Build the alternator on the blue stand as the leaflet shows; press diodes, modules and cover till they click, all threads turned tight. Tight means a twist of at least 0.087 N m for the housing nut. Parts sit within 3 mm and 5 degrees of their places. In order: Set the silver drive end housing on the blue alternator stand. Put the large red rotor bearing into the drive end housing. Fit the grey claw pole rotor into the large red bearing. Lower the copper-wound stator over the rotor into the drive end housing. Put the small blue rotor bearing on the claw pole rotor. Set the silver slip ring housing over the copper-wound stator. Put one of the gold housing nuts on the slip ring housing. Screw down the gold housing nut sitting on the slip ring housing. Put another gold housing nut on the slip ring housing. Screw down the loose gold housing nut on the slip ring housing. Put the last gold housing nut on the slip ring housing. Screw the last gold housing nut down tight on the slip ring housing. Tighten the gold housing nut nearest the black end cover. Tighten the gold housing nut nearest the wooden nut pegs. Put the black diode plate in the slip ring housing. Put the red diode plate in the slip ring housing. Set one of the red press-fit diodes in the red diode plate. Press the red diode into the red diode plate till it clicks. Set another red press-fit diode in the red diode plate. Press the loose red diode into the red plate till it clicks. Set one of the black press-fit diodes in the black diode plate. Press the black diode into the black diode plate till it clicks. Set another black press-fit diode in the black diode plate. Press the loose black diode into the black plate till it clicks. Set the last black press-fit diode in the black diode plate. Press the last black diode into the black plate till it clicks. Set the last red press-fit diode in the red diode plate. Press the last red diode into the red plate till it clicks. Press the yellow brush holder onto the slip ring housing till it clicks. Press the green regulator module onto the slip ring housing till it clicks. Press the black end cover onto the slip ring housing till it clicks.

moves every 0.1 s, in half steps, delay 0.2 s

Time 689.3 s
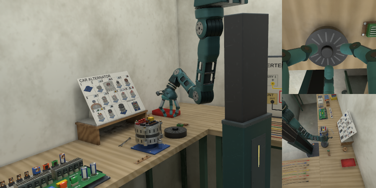C510 R543606664499600500595501530046t500469652i527516652m473516652e578566609

R560534585501496498500
R544526565501496498500
R530516544
R514508521500498500500
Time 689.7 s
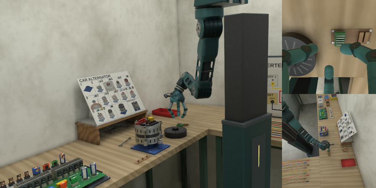C510 R555613682500600500594500533046t500469652i527516652m473516652e580562623

R504502505
hold
hold
hold
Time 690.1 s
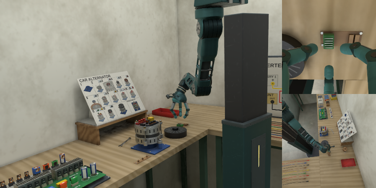C510 R557614685500600499594500534046t500469652i527516652m473516652e581561626

R500500500
R500508500
R500524500
R499536498502502499500
R500540500
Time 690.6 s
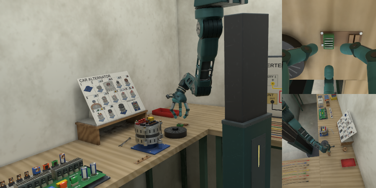C510 R557615685500600500594500534046t500469652i527516652m473516652e581561626

R500538500
R500530500
R500526500
R500522500
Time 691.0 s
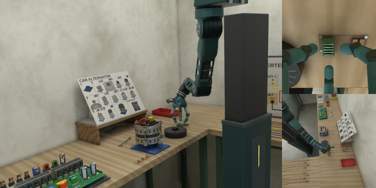C510 R557623685500600500594499533046t500469652i527516652m473516652e581561625

R500516500
hold
hold
hold
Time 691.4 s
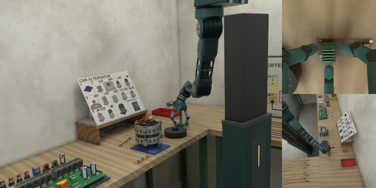C510 R557628685500600500594500533046t500469652i527516652m473516652e580561626

hold
hold
hold
R499498498
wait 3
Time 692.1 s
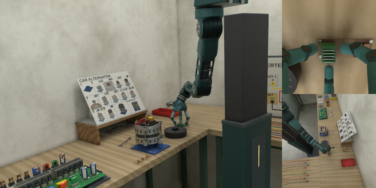C510 R557627685500600500594499533046t500469652i527516652m473516652e580561625

R500504500
R500506500
hold
hold
hold
